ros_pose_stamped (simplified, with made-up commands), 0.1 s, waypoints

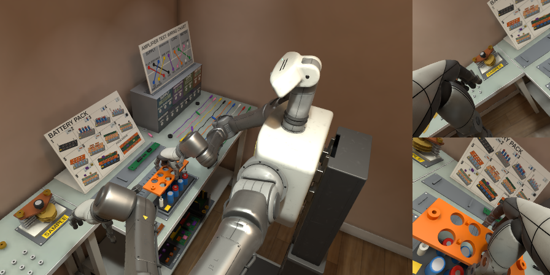R 484 12 125, 3 1 -100, 100 -6 3, 50, tips 11 7 134, 16 97 135, 7 49 68, -11 46 60. L 463 401 248, 0 0 -100, -100 0 0, 104, tips 9 10 133, 25 -112 135, 7 -113 135, -11 -113 131. Base. Camera -19 739 1013, 33 -71 -62, -89 -46 5
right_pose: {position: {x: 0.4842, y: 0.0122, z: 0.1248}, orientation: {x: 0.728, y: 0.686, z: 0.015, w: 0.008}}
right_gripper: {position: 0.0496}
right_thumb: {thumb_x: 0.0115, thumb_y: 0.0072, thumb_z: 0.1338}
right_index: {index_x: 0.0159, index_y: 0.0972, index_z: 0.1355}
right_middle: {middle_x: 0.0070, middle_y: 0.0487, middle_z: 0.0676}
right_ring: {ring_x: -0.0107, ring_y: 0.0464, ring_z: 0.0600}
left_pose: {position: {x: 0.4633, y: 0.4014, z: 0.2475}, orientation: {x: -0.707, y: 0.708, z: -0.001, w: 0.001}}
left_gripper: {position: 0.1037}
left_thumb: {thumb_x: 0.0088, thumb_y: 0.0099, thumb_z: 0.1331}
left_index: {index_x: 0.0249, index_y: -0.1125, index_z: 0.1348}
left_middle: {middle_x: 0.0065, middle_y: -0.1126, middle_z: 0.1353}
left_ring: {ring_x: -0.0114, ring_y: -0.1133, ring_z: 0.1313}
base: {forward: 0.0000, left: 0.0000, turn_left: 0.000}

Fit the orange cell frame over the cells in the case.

right_pose: {position: {x: 0.4637, y: -0.0011, z: 0.1165}, orientation: {x: 0.728, y: 0.686, z: 0.008, w: 0.005}}
right_gripper: {position: 0.0343}
right_thumb: {thumb_x: 0.0124, thumb_y: 0.0305, thumb_z: 0.1317}
right_index: {index_x: 0.0172, index_y: 0.0733, index_z: 0.1345}
right_middle: {middle_x: 0.0070, middle_y: 0.0479, middle_z: 0.0678}
right_ring: {ring_x: -0.0106, ring_y: 0.0460, ring_z: 0.0601}
left_pose: {position: {x: 0.4638, y: 0.4018, z: 0.2472}, orientation: {x: -0.707, y: 0.707, z: 0.000, w: -0.001}}
base: {forward: 0.0000, left: 0.0007, turn_left: 0.000}
